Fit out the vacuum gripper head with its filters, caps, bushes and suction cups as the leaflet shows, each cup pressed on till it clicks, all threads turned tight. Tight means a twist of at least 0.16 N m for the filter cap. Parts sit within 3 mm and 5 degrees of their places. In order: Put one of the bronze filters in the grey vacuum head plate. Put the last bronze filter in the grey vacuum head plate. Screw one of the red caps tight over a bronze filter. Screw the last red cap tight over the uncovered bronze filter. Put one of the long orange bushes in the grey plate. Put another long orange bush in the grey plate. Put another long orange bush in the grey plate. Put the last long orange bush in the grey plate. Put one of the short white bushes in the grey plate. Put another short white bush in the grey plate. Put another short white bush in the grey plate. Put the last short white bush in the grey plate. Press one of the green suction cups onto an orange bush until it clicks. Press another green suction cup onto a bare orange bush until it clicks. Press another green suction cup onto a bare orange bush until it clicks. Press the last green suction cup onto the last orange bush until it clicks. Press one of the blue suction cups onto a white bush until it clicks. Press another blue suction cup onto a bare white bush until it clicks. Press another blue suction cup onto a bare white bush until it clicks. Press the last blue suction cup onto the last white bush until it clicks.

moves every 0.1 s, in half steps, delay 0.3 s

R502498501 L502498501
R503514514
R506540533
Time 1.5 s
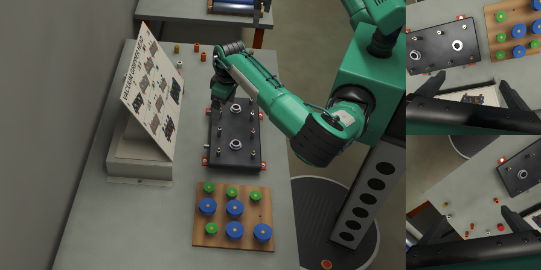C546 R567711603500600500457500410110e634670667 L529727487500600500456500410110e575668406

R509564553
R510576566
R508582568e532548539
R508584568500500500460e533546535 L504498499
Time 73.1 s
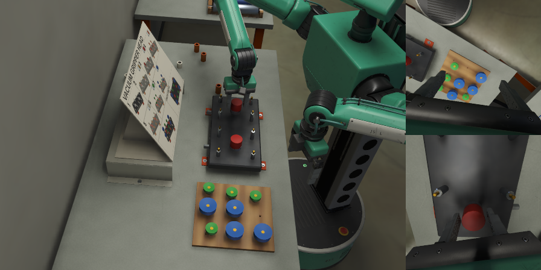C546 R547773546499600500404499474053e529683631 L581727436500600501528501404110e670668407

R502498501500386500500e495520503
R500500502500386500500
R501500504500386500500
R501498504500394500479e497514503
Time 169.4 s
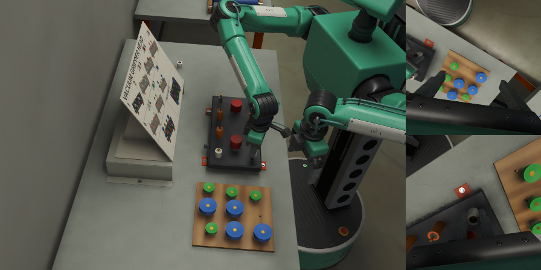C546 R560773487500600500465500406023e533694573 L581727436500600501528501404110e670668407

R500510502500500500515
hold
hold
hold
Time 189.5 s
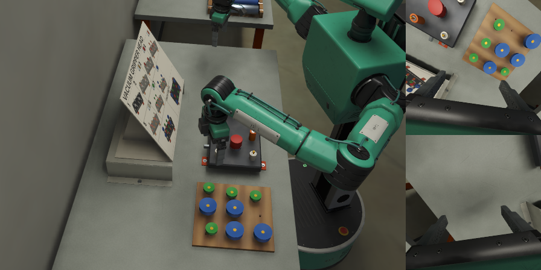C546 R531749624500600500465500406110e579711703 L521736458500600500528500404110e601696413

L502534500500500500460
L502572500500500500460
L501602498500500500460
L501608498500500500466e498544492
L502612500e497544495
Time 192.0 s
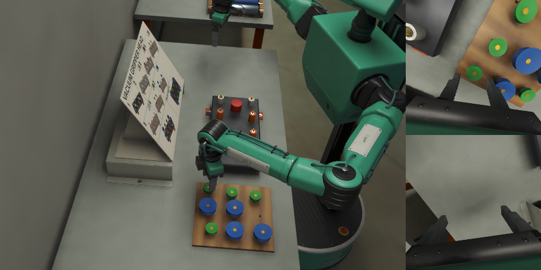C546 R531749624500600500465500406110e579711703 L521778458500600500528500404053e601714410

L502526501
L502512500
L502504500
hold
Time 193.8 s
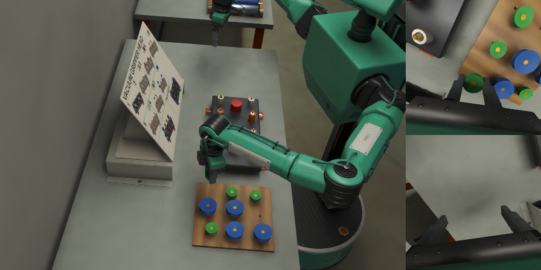C546 R531749624500600500465500406110e579711703 L522770461500600500528500404036e600710411

L515484612e450480547
L517484611
L517484611
L515484612
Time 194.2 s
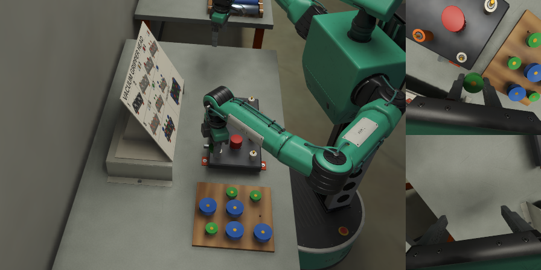C546 R531749624500600500465500406110e579711703 L524763482500600500528500404036e592706418

L515484612
L517486611500500502500e450484572
L517486611e453482575
L518490607
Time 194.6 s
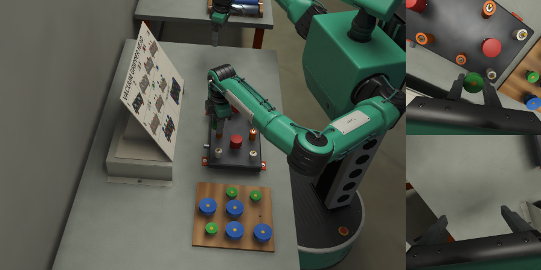C546 R531749624500600500465500406110e579711703 L527760506500600500528500404036e581703430

L514506583
L509520553
L506518523
L503506505
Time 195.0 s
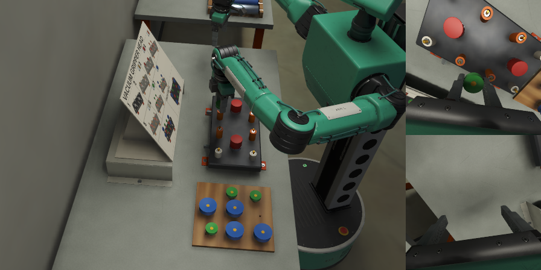C546 R531749625500600500465500406110e579711703 L531757529500600500528500404036e571699445

hold
hold
L502506500
L501516498
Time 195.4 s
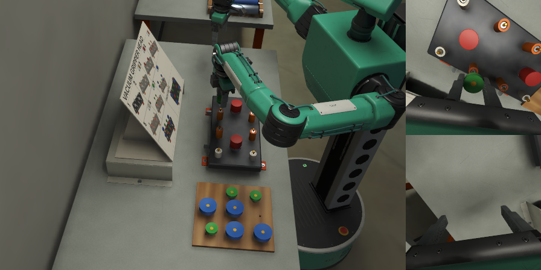C546 R531749624500600500465500406110e578711703 L532760537500600500528500404036e568701451

L501518498
L501512498
L501510498
L503510497
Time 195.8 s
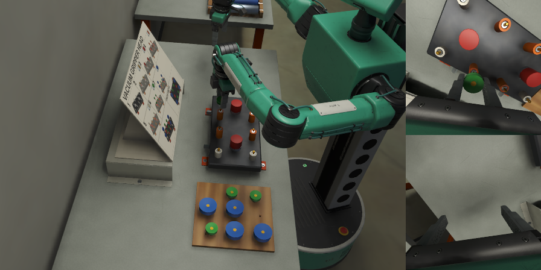C546 R531749624500600500465500406110e579711703 L532762537500600500528500404036e568702451

L503510497
L502508500
hold
L502500500
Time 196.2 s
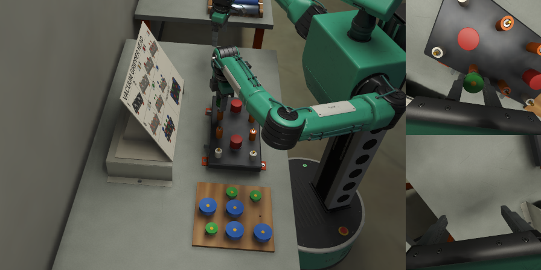C546 R531749624500600500465500406110e579711703 L532765536500600500528500404036e567704450

hold
hold
L502508500
L502518500
L502520500
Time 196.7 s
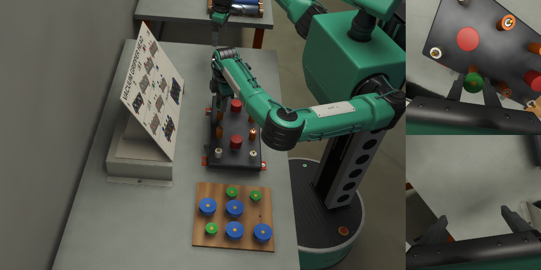C546 R531749624500600500465500406110e579711703 L532766536500600500528500404036e567704450

L502520500
L502522500
L502522500
L502516500
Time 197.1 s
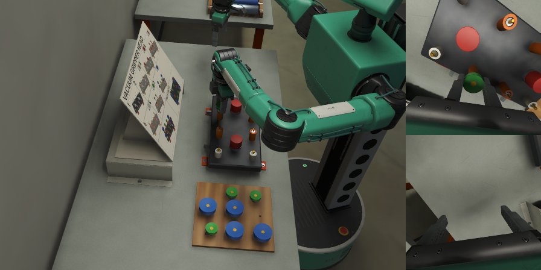C546 R531749624500600500465500406110e579711703 L532767536500600500528500404036e567705450

L502508500e499496504
L502502500e500492502
L502496500e500498500
hold
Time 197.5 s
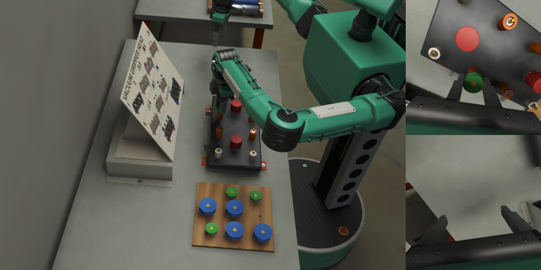C546 R531749624500600500465500406110e578711703 L532768536500600500528500404036e567706450

hold
hold
hold
L502492500
L502490500
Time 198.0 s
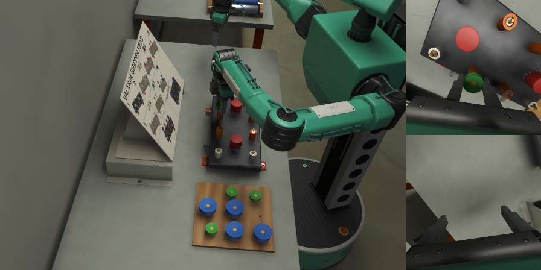C546 R531749624500600500465500406110e579711703 L532768536500600500528500404036e567705450

hold
hold
L504498499
hold
hold
hold
L504498499500500500515
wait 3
L503484495
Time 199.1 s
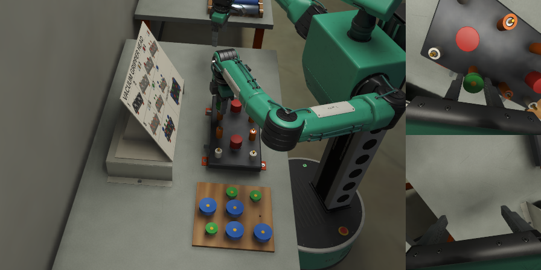C546 R531749624500600500465500406110e579711703 L532768536500600500528500404051e567705450

L504448491
L510426473
L524440437
L532472406e550488420
L536502388e560504409
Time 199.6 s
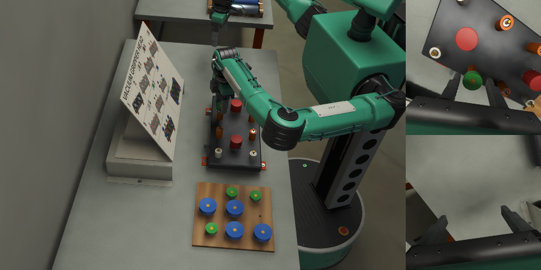C546 R530749624500600500465500406110e579711703 L532763536500600500528500404051e568703450

L538518388e564516410
L539526390e569522413
L539524392e575522418
L539524390e580522423
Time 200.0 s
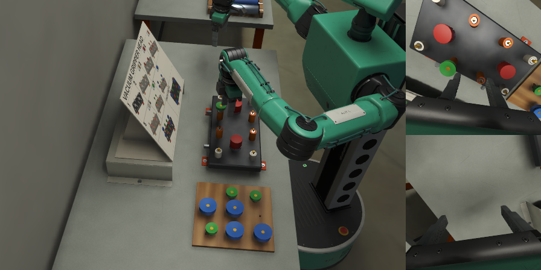C546 R531749624500600500465500406110e578711703 L537756519499600500528501404051e578699435

L539524390e584518430
L536524388
L539524390
L539524390
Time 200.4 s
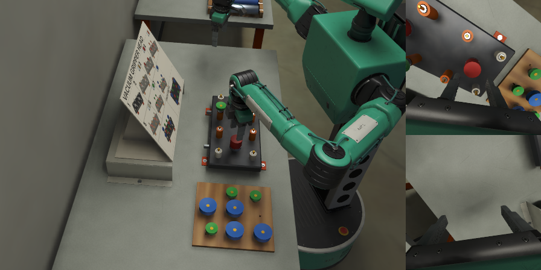C546 R531749624500600500465500406110e579711703 L544762496499600500528501404051e594704417

L539526390
L537526392e595520460
L533530401e584516471
L526536428
